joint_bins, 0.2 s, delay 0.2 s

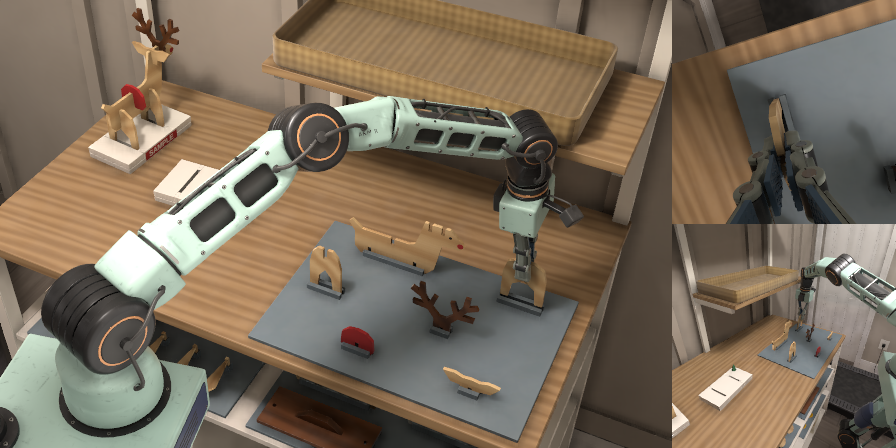R joints 31 67 -38 50 38 66 42, 515 -511 926, 7 -10 -99, -97 22 -9, 5. Torso joints 395. Base. Camera -719 -496 2085, 72 18 -67, 25 -97 0

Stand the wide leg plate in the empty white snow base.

128 127 128 130 128 128 128 0 128 128 128 128
